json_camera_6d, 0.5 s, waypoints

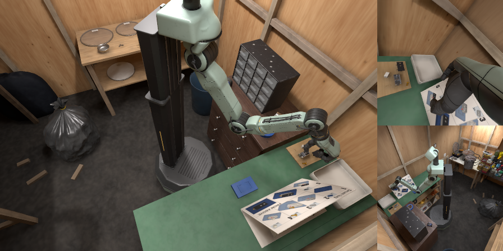R 611 136 922, -2 56 83, 90 37 -23, 41, tips 19 13 146, 20 94 141, 8 52 89, -13 48 80. Base. Camera 1103, 1 -56 -83
{"arm": {"position": [0.611, 0.136, 0.922], "rotation": [0.435, -0.740, 0.513, 0.900, 0.368, -0.233], "gripper": 0.041, "thumb": [0.019, 0.013, 0.146], "index": [0.020, 0.094, 0.141], "middle": [0.008, 0.052, 0.089], "ring": [-0.013, 0.048, 0.080]}, "base": [0.000, 0.000, 0.000]}

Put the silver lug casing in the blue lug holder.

{"arm": {"position": [0.724, 0.099, 0.966], "rotation": [0.248, -0.799, 0.548, 0.969, 0.211, -0.131], "gripper": 0.026, "thumb": [0.022, 0.026, 0.131], "index": [0.023, 0.086, 0.131], "middle": [0.008, 0.052, 0.089], "ring": [-0.013, 0.048, 0.079]}, "base": [0.000, 0.000, 0.000]}
